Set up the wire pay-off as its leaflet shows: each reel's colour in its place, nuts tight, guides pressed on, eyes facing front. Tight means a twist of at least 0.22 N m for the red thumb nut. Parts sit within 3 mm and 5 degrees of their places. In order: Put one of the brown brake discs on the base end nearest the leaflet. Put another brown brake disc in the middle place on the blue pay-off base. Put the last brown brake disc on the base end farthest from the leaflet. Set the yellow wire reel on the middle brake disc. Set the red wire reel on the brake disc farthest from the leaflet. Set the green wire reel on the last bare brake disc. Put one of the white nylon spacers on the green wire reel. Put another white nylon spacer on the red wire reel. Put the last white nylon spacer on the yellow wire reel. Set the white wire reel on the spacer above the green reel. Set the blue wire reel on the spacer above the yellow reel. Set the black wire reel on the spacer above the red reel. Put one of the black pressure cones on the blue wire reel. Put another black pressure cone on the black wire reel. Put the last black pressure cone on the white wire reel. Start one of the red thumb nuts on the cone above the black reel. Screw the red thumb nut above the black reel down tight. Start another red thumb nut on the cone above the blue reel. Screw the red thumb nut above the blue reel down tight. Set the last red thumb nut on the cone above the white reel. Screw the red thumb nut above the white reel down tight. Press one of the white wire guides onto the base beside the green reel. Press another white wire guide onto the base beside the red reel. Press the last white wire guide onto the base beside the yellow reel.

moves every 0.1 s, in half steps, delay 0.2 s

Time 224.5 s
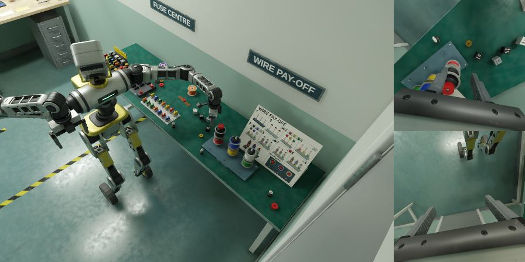C550 R376724420500600500571500570110e307688427 L530785511501600500500500600051e491742574

L446528597500450502500
L446528597500450502500
L446528597500450502500
L446528595500450500500
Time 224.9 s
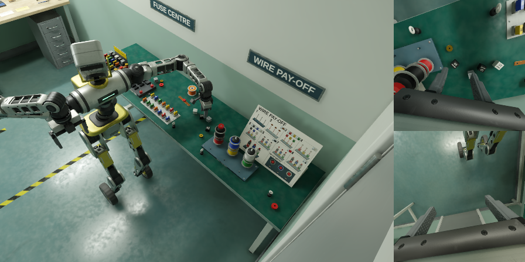C550 R376724420500600500571500570110e307688427 L519791532500600500463500593051e480737596

L446528595500450500500
L446526595500450502500
L448526595500452502500
L448526595500452500500
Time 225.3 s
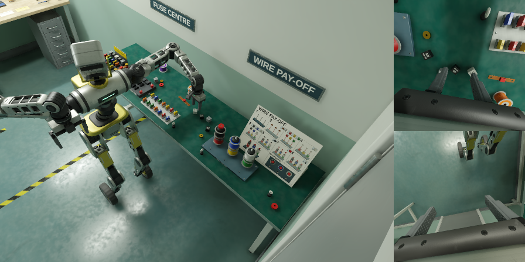C550 R376724420500600500571500570110e307688427 L506798555500600500428500570051e463727612

L446526595500450500500e418462533
L446528595500450500500
L448528595500452500500
L448526597502452502500
